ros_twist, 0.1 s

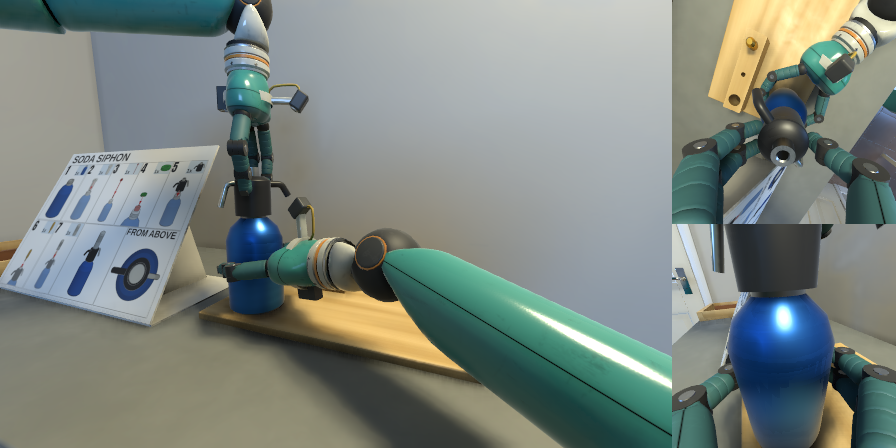R 512 313 79, 27 95 -17, 96 -28 0, 69, tips 0 -45 145, 12 41 145, -12 42 146. L 509 307 198, 0 0 -100, -91 -41 0, 45, tips 0 32 145, 12 -30 146, -12 -30 146. Base. Head 23 8. Camera 187 36 198, 91 39 -15, 39 -92 0

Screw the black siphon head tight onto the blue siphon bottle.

right_twist: {linear: {x: 0.000, y: 0.000, z: 0.000}, angular: {x: 0.00, y: 0.00, z: 0.00}}
right_gripper: {position: 0.055}
right_thumb: {thumb_x: 0.000, thumb_y: 0.000, thumb_z: 0.000}
right_index: {index_x: 0.000, index_y: 0.000, index_z: 0.000}
right_middle: {middle_x: 0.000, middle_y: 0.000, middle_z: 0.000}
left_twist: {linear: {x: 0.000, y: 0.000, z: 0.000}, angular: {x: 0.00, y: 0.00, z: 0.00}}
left_gripper: {position: 0.049}
left_thumb: {thumb_x: 0.000, thumb_y: 0.019, thumb_z: 0.001}
left_index: {index_x: 0.000, index_y: -0.016, index_z: 0.001}
left_middle: {middle_x: 0.000, middle_y: -0.022, middle_z: 0.001}
cmd_vel: {linear: {x: 0.000, y: 0.000}, angular: {z: 0.00}}
head: {pan: 0.00, tilt: 0.00}
